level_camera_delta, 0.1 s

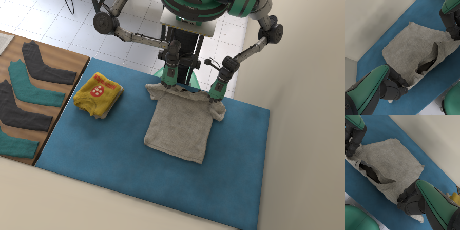R 84 961 535, 3 99 15, -13 15 -98, 0, tips 15 39 125, 22 50 126, 4 48 126, -13 47 122, -28 49 109. L 291 961 475, 6 99 14, 40 -15 90, 0, tips 16 -40 125, 23 -51 126, 4 -50 125, -13 -47 122, -28 -49 109. Base. Camera 1031, 8 93 35, 100 -9 0

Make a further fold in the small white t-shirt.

R503507511497500501501t502521492i498489495m501494497r500501500l500501500 L502507510497500501500t501479492i497513495m500504498r500499500l500500500 B500500500
